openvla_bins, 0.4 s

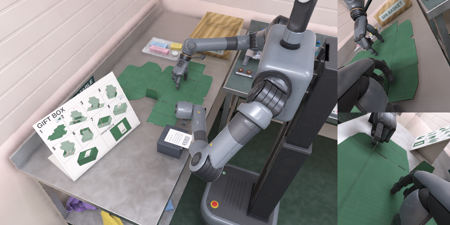R 68 -171 1622, -1 68 73, -60 58 -55, 50, tips 17 0 124, 27 89 125, 6 44 74, -13 41 66. L 78 23 1467, -1 61 80, 3 80 -61, 28, tips 17 -16 107, 27 -77 109, 6 -44 75, -13 -40 67. Base. Camera 1099, 0 -67 -74

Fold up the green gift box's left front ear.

128 128 128 128 128 128 138 128 128 128 128 128 128 128 128 128 128 128 128 130 118 134 128 128 128 77 128 129 128 128 128 128 128 128 128 128 128 128 128 128 128
